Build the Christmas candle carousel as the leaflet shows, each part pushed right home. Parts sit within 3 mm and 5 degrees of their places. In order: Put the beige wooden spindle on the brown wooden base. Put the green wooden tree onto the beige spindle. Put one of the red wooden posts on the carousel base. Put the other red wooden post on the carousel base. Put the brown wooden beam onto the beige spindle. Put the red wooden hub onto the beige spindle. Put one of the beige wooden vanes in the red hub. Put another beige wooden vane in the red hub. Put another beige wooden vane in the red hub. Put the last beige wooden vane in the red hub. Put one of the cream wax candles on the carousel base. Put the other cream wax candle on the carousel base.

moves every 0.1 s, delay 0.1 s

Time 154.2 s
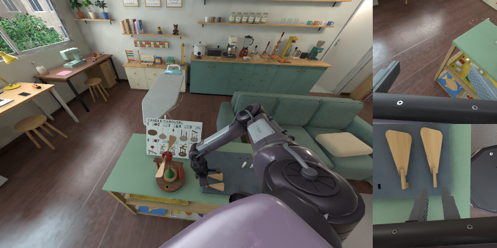C543 R534696327528596498493500400020e567573333 L396632213455556570578487561110e398528158 E466543

hold
hold
hold
hold
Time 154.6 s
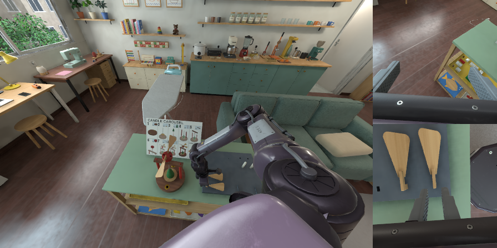C543 R535696327528596498492500400020e567573333 L396632213455556570578487561110e399528159 E466543

R502502500
R501502500
hold
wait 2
R504509500
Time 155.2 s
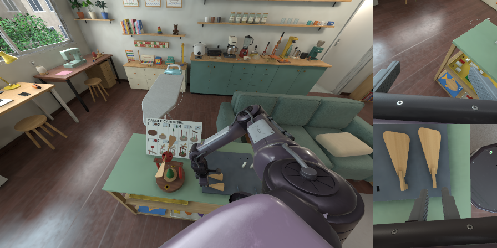C543 R534696327528596498492500400020e567574333 L396632213455556570578487561110e399528159 E466543

R507518500
R508522499
R508522499
R508521499
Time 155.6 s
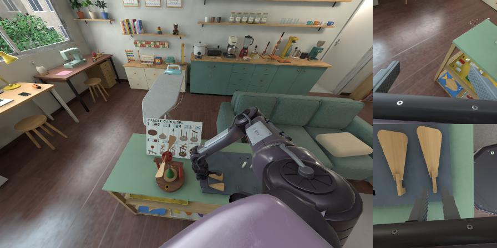C543 R536704327528596498492500400020e565578332 L396632213455556570578487561110e399528159 E466543

R507518500
R504511500
hold
hold
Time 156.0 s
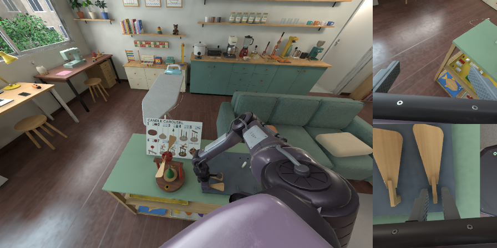C543 R538710327528596498492500400020e564581331 L396632213455556570578487561110e399528159 E466543

R502501500
R502501500500500501480
hold
hold
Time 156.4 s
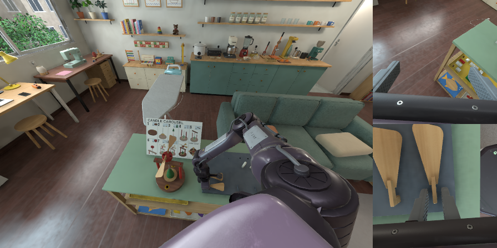C543 R538709327527596498492500400020e565581331 L396632213455556570578487561110e399528159 E466543

hold
hold
hold
R502500500
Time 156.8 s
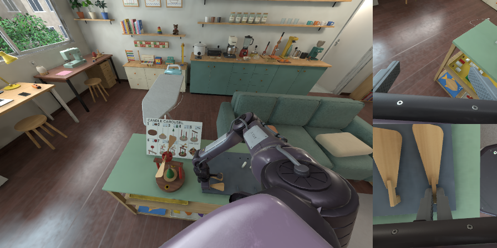C543 R538709327527596498492500400005e565581331 L396632213455556570578487561110e399528159 E466543

R502492500
R502482500e494490505
R500472500500498500500
R498464501500495500500
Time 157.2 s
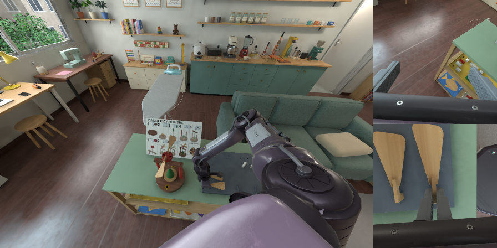C543 R538702327527596498494500400005e567576332 L396632213455556570578487561110e399528158 E466543

R494463503500489500500
R491465504500484499500
R489468505500482499500
R488471506500481500500
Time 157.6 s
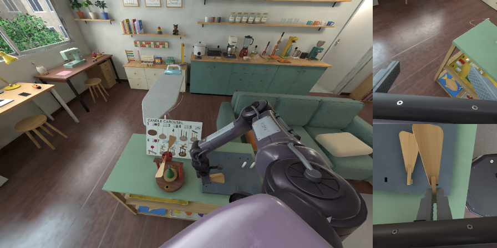C543 R533686328527596504515500401005e570567334 L396632213455556570578487561110e398528159 E466543

R488474505500481500500e481487507
R488476505500482499500e477488508
R488479505500482499500e479491507
R488481505500481500500e480490506
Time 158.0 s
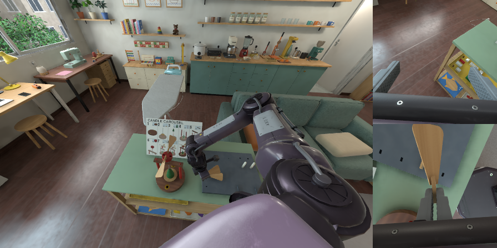C543 R527674331526596512542500409005e569561335 L396632213455556570578487561110e399528159 E466543

R488482505500481500500
R488483505500482500500
R489484505501482500500
R488484505501482500500
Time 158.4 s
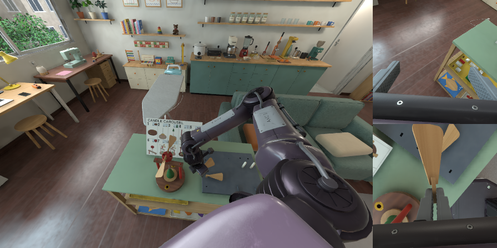C543 R521666333521596519566500425005e567556336 L396632213455556570578487561110e399528158 E466543

R488485505500482500500
R488486505500482500500
R488486505500481500500
R488486505500481500500
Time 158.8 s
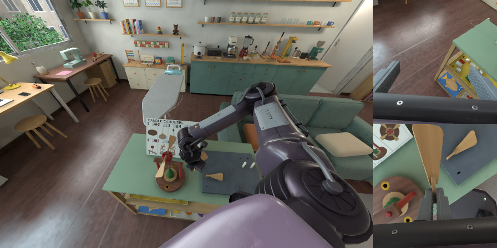C543 R514659335516596524584500446005e567553336 L396632213455556570578487561110e399528159 E466543

R488486505500482500500
R488487504500482500500e480490504
R487487505501482500500
R488488505501482500500
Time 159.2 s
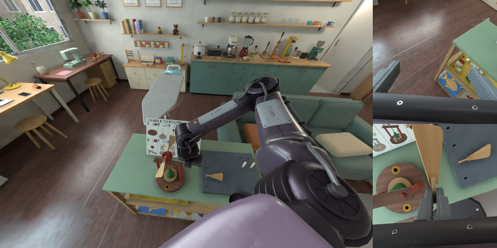C543 R508653337509596528596500471005e566548336 L396632213455556570578487561110e399528159 E466543

R488488504500482500500
R488488504500482500500
R488488504500481501500
R487488504500481501500
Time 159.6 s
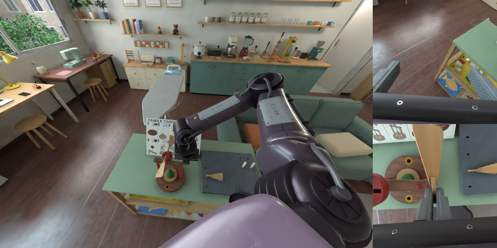C543 R501647338500596529600500500005e568545335 L396632213455556570578487561110e399528159 E466543

R488488504500482500500
R488488504500482500500
R488489504500482500500e484491502
R488490504501482501500e484490502
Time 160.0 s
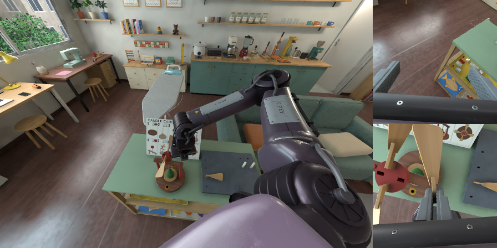C543 R494641340492596528596500527005e569542335 L396632213455556570578487561110e399527159 E466543

R488490503501482501500e483494503
R488490503500482500500
R488491504500481500500
R488491503500481501500
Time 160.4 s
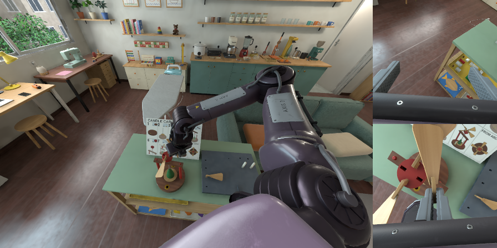C543 R488637341484595525585500553005e570540334 L396632213455556570578487561110e399528158 E466543

R488492503500482501500
R488493503500482500500
R488494503500482500500
R488494503500482500500
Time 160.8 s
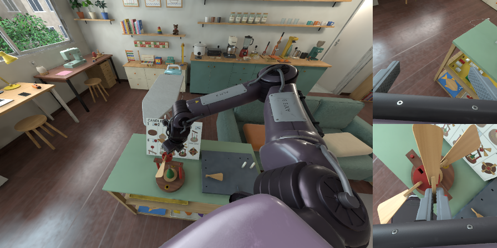C543 R481634343478595520567500575005e570539334 L396632213455556570578487561110e399528158 E466543

R488496503500482500500e477493504
R488499503500482501500
R489502502500481501500
R489503502500481501500
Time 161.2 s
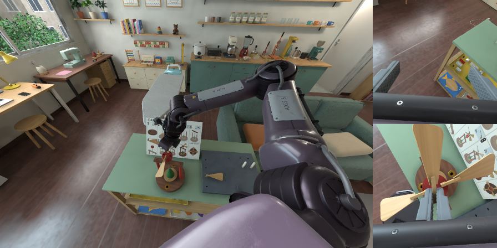C543 R475632344473595513543500590005e567537334 L396631213455556570578487561110e399527159 E466543

R490506502501483500500
R491509502501484500500
R494515501500489501500
R499519501500495501500
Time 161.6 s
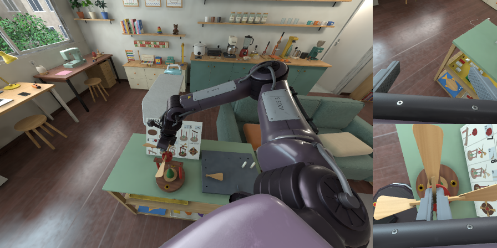C543 R470636345470595507521500598005e563539335 L396632213455556570578487561110e399527159 E466543

R502514500500498500500
hold
hold
R503500500
hold
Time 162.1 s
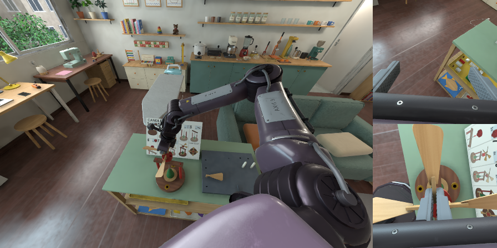C543 R469640345470595506519500598005e562540336 L396631213455556570578487561110e399527159 E466543

hold
hold
R503500501
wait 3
R503502500
R503505500
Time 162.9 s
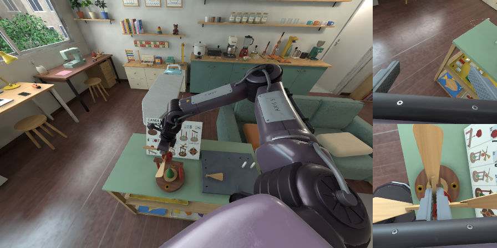C543 R470639345470595506519500598005e562540336 L396631213455556570578487561110e399527159 E466543

R503508500501500501500
R503510500
R503507500
hold
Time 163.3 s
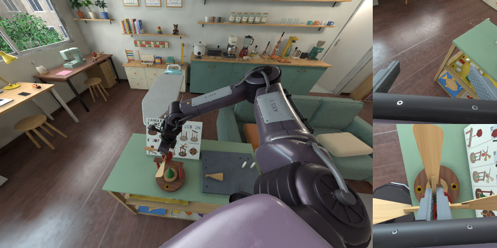C543 R470643345469595507519499598005e562542336 L396631213455556570578487561110e399527159 E466543

hold
R502504500499500499500
R502507500
R502508500
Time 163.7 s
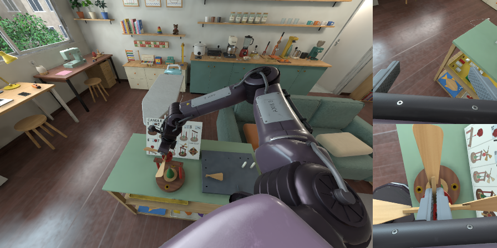C543 R469644345470595506519500598005e561542336 L396631213455556570578487561110e399527159 E466543

R503506500
R503504500
hold
hold
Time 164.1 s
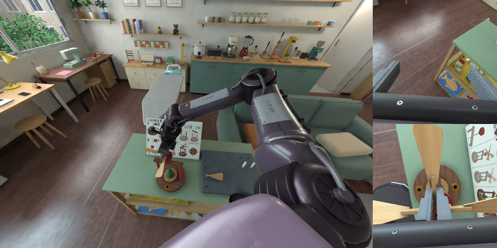C543 R469645345470595506519500598005e560543337 L396632213455556570578487561110e399527159 E466543

hold
R503504500500500500515
hold
hold
R504503500
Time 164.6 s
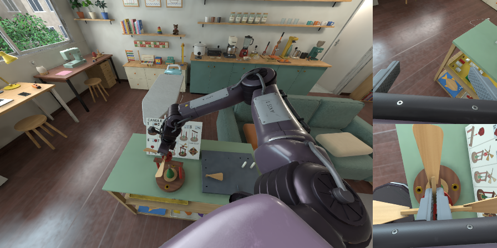C543 R469645345470595506519500598007e560543337 L396632213455556570578487561110e399527159 E466543

R503498500e482498502
R507487499e487490500
R512477498e497489499
R523474498e510490497
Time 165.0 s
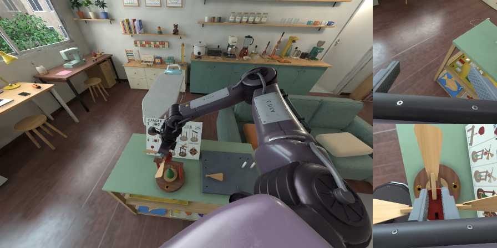C543 R470644345470595506519500598020e561541336 L396632212455556570578487561110e399528158 E466543

R533479498500499502500e522494494
R542499498500498503500e529513493
R546520499500498503500e531523492
R547533500500498503500e528525490
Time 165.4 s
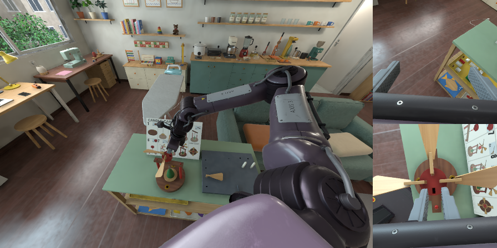C543 R485638344467594506517500598020e583545330 L396632213455556570578487561110e399528159 E466543

R543536500501498504500e523523489
R541537499501498503500e519520489
R540538499501498503500
R540539499500498503500
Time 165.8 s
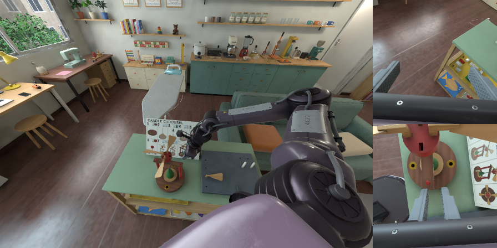C543 R502653344462592506515500599020e598554320 L395631213455556570578487561110e399527159 E466543

R540539499500498504500
R540540499501498504500
R539540499501498503500e499510499
R538539499500498503500
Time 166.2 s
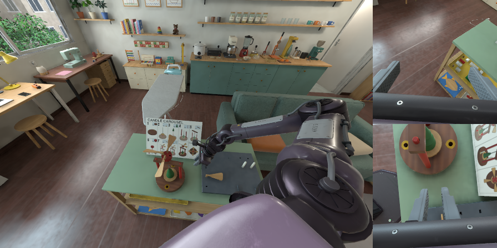C543 R519670344457590505511500599020e604558314 L395631213455556570578487561110e399527159 E466543

R538540498500499503500
R538540499500499503500
R537539499500498504500e489515508
R534535499
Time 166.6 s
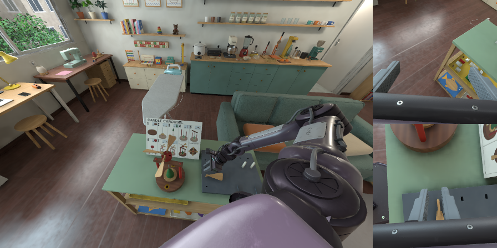C543 R535687343453588504509500600020e602562315 L395631213455556570578487561110e398527159 E466543

R528530497501499502500
R517517499
R507506499
hold
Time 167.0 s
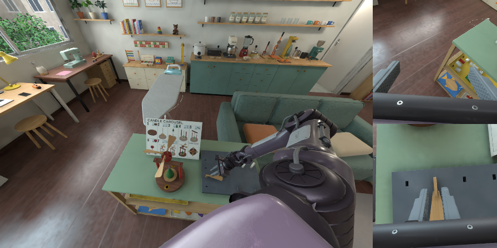C543 R544697343450587504507500600020e600567316 L395632213455556570578487561110e398528158 E466543

hold
hold
hold
R501502501
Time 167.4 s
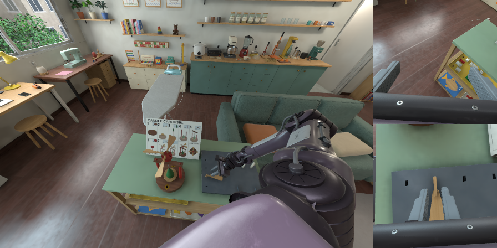C543 R545697343451587504507500600020e600567316 L395632213455556570578487561110e398528159 E466543

R500503501
hold
hold
hold
R498508499
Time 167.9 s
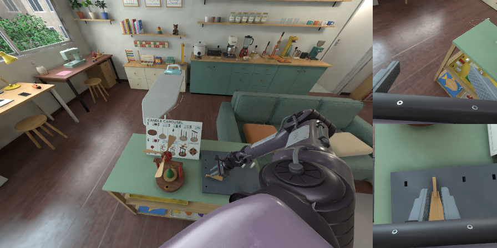C543 R544698343451587504507500600020e600567317 L395632213455556570578487561110e398528159 E466543

R493516500
R490520500499500501500
R490521501
R491520500
